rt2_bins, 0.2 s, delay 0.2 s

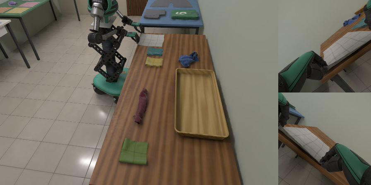R 311 -62 807, 44 6 -89, 89 10 45, 0, tips 13 40 125, 23 47 124, 4 52 125, -13 47 122, -27 49 110. L 317 157 807, 45 -5 -89, -89 9 -45, 0, tips 15 -47 121, 20 -57 126, 4 -54 124, -13 -50 122, -28 -53 109. Base. Camera 606 -1825 1680, -13 74 -66, 99 14 -3

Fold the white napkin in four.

0 132 128 133 127 136 128 255 128 128 128 128 128 128 128 128 128 128 128 128 128 128 128 132 128 134 129 136 128 255 128 128 128 128 128 128 128 128 128 128 128 128 128 128 128 128 128 128
